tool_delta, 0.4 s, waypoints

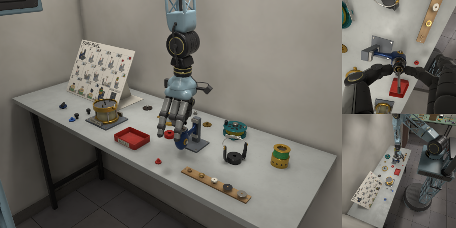R 36 487 935, 0 100 0, -45 0 -89, 25, tips 0 -26 158, 30 100 174, 0 22 160, -30 100 173. Base. Camera 619, 0 44 90, 100 0 0

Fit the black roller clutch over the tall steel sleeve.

R500501516500500499486t500503499i500500500m500496498r500500500 B500500500
